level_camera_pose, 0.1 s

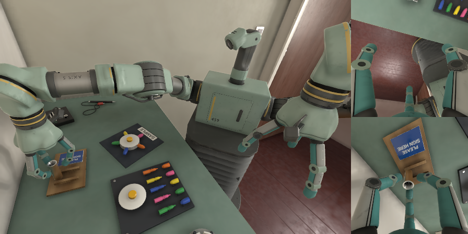R -306 407 308, 0 100 0, 86 0 -51, 38, tips 0 -27 147, 23 13 146, -23 13 146. L 265 268 259, 0 100 0, -95 0 33, 142, tips 0 82 147, 71 -41 147, -71 -41 147. Base. Camera 1324, 5 57 82, 100 -10 0
R423602327500600500586500449038t500500500i500500500m500500500 L566567315500600500405500533142t500500500i500500500m500500500 B500500500

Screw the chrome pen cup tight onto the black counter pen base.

R423602327500600500586500449036t500502500i499499500m501499500
